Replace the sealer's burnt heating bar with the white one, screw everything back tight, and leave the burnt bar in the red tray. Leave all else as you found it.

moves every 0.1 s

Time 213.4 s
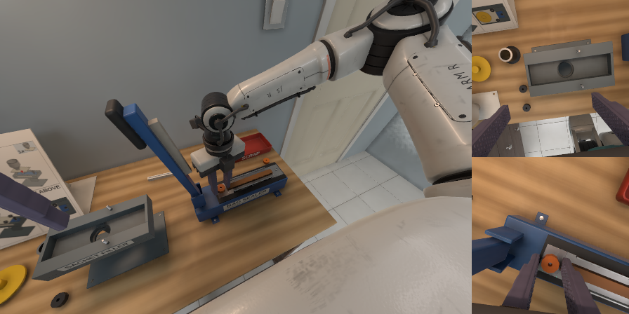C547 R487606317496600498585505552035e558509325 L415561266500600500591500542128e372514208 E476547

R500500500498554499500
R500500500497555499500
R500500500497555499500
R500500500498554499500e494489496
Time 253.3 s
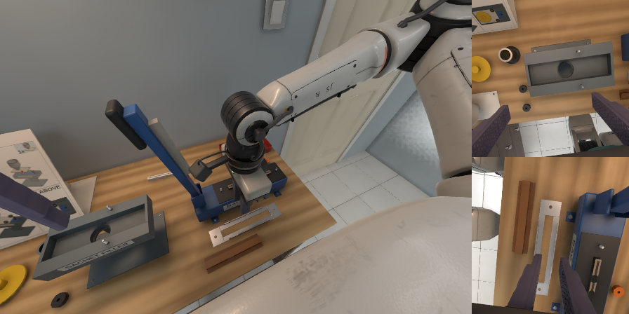C547 R503597302500600500459500591028e572509323 L415562266500600500591500542128e372515208 E476547

R515500550
R513500544
R511500538
R508500530e509500497
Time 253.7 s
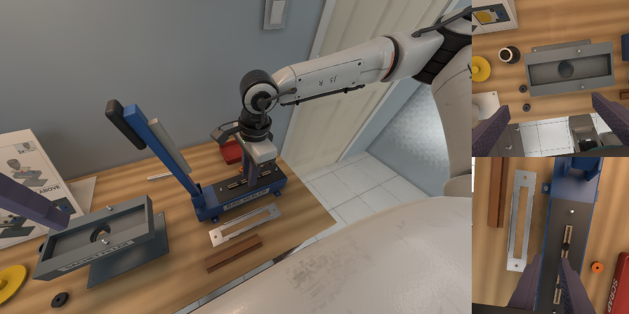C547 R509597322500600500459500591028e582513322 L415562266500600500591500542128e372515208 E476547

R506500523
R503500513
hold
hold
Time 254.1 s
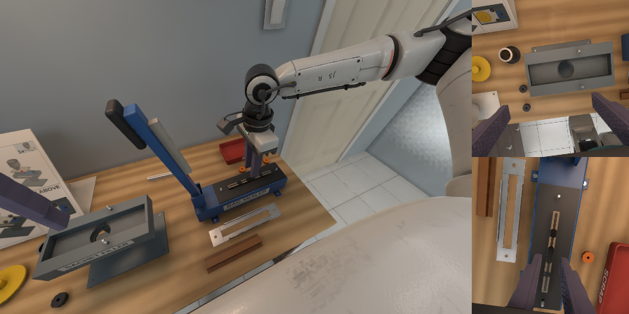C547 R511597328500600500459500591028e583513321 L415561266500600500591500542128e372515208 E476547

hold
hold
R499511500
R499522500500500501500
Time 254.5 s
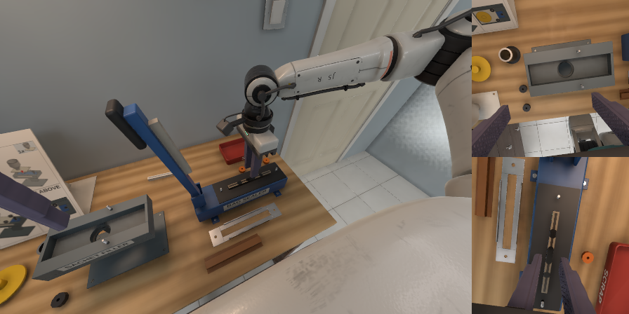C547 R511599328501600500459500591028e583514322 L415561266500600500591500542128e372515208 E476547

R500524500
R500520499
R500515499
R500511500
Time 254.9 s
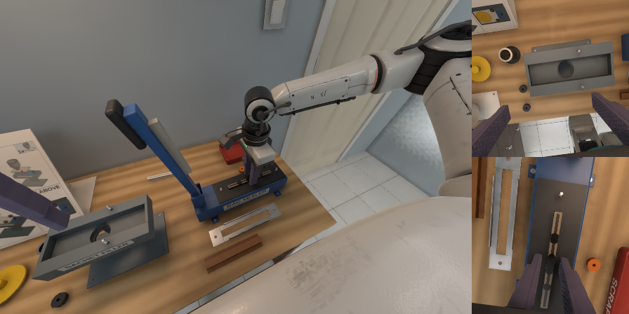C547 R510608328500600500459500591028e582518323 L415561266500600500591500542128e372514208 E476547

R500506500
hold
hold
R500500500500500500472
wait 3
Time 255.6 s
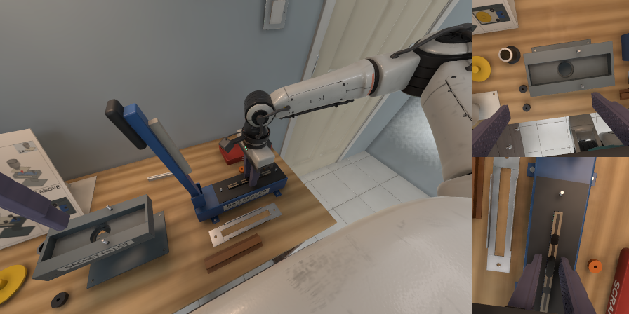C547 R510609328500600500459500591028e582519323 L415561266500600500591500542128e372515208 E476547

hold
hold
R500499500
R500493501
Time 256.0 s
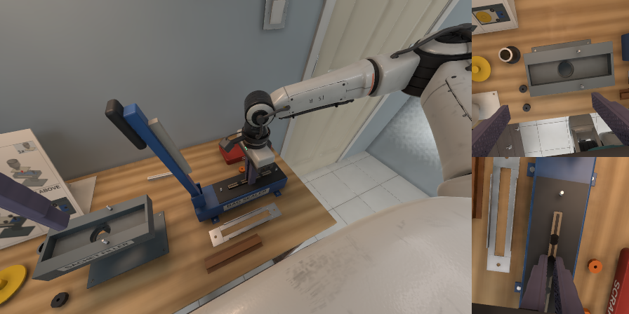C547 R511609328500600500459500591011e582519323 L415561266500600500591500542128e372515208 E476547

R500487502
R500483507
R500482516
R500487530e497495500
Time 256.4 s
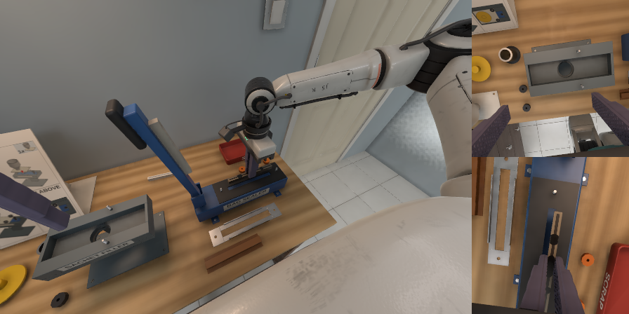C547 R510603331500600500459500591011e583516322 L415561266500600500591500542128e372515208 E476547

R500494542e493497502
R500498547
R500499549
R499500550
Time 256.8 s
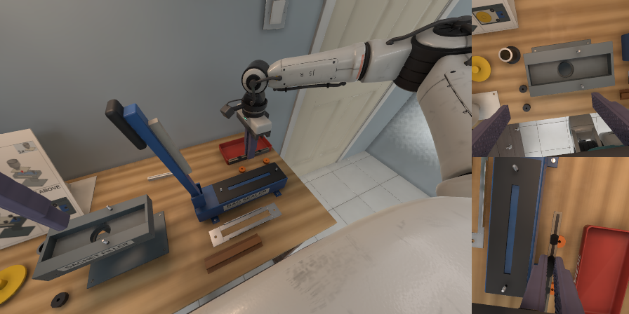C547 R510601351500600499459500591011e578517324 L415562266500600500591500542128e372515208 E476547

R499500550501501500500
R500502549
R500505546
R500515536
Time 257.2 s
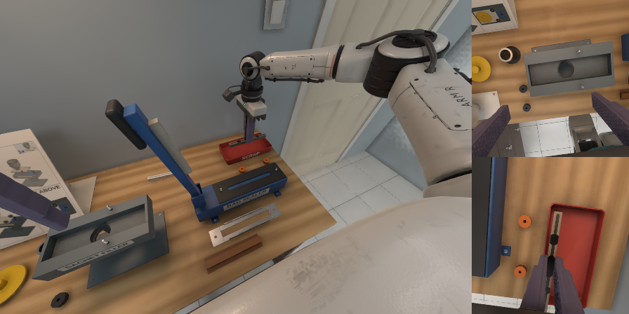C547 R510602370500600499460501592011e568521327 L415562266500600500591500542128e372515208 E476547

R499523524
R499524513
R500520505501501500500
R500511501
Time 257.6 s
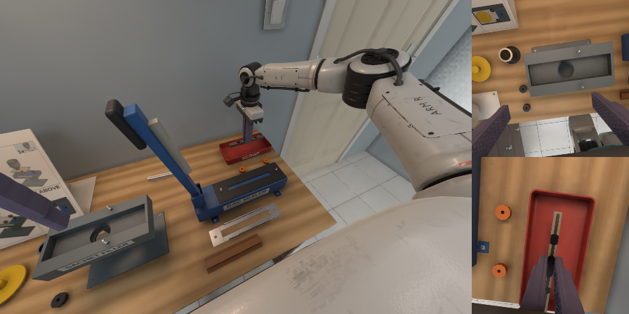C547 R510612379500600500460500592011e562528329 L415562266500600500591500542128e372515208 E476547

hold
hold
R500500500
R501502500
